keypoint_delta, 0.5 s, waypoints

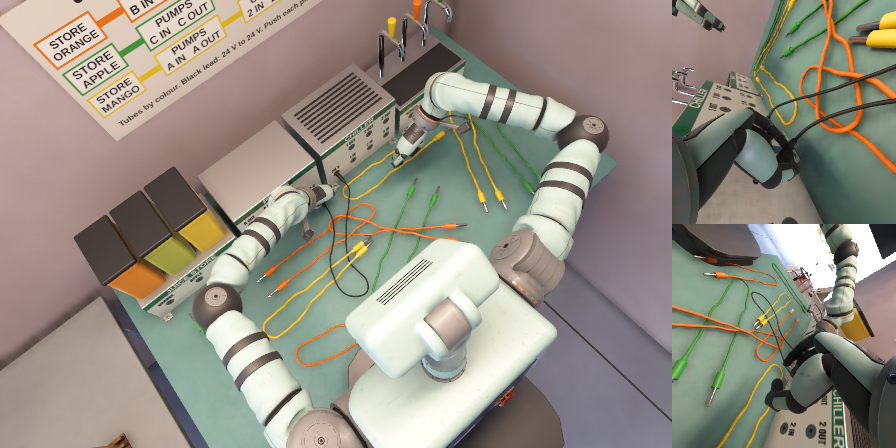R 71 957 569, -9 99 8, -77 -1 -63, 13, tips 15 22 91, 14 57 92, 5 37 62. L -150 1066 519, -18 95 24, -79 0 -61, 2, tips 15 -28 91, 16 -47 92, 6 -38 53. Base. Camera 1104, -10 92 39, 99 10 0

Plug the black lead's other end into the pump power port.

R500500500503500503496500497t500500500i500501500m500500500 L492503510500499502492499496t501496499i501505498m500500501 B500500500
